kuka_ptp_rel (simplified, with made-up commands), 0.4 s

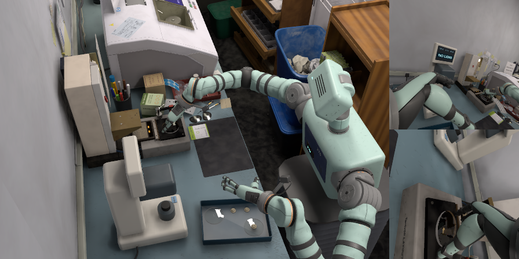R joints 39 66 -13 104 82 -83 12, 565 -365 83, 24 -31 -92, 81 58 2, 52, tips 8 -3 105, 15 86 105, 6 38 53. L joints 45 62 3 131 108 -71 98, 416 126 300, -7 -90 -44, -99 13 -10, 81, tips 13 10 103, 18 -89 104, 3 -89 105. Torso joints 228. Camera 686 897 1387, -12 -68 -73, -98 20 -3

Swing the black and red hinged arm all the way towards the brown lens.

R: PTP_REL {A1 0.15, A2 0.04, A3 -0.04, A4 -0.01, A5 0.11, A6 -0.11, A7 0.08}
R: GRIP(53.8)
R: SET_thumb({thumb_x 3.2, thumb_y -2.7, thumb_z -0.4})
R: SET_index({index_x -1.1, index_y -1.3, index_z 0.0})
R: SET_middle({middle_x 0.0, middle_y -1.3, middle_z 8.2})
